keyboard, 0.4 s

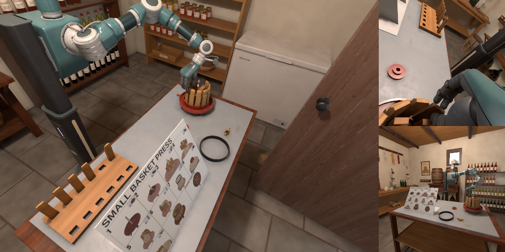R 41 577 842, -2 100 -4, -78 -4 -62, 13, tips 15 30 125, 24 59 126, 6 57 125, -10 43 56, -22 41 51. Base. Camera 1549, 6 72 69, 100 -8 0

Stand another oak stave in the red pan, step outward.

> a7 r33 s9 e2 z16 thumb 0 -1 0 index 0 5 0 middle 0 6 0 ring 0 -2 6 little 0 -1 6
